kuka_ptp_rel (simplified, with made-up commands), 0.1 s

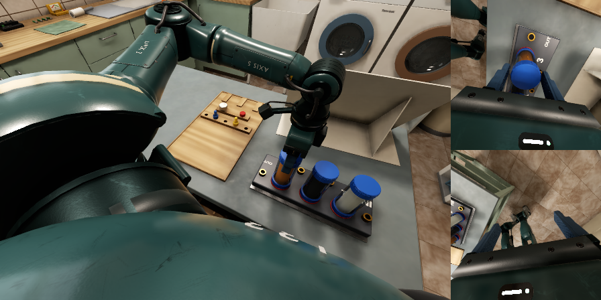R joints 0 122 12 124 -58 81 -122, 327 -336 294, 1 -1 -100, -38 -92 1, 110. L joints 95 49 -99 118 -90 84 2, 397 180 145, 0 1 -100, 92 40 1, 64. Torso joints 437. Base. Head 50 49. Camera 80 59 521, 42 50 -76, 76 -65 0

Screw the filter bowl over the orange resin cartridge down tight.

R: PTP_REL {A1 -0.07, A2 0.01, A3 0.00, A4 0.06, A5 -0.05, A6 -0.08, A7 0.05}
L: PTP_REL {A1 -0.38, A2 0.02, A3 0.27, A4 -0.10, A5 -0.10, A6 0.17, A7 11.44}
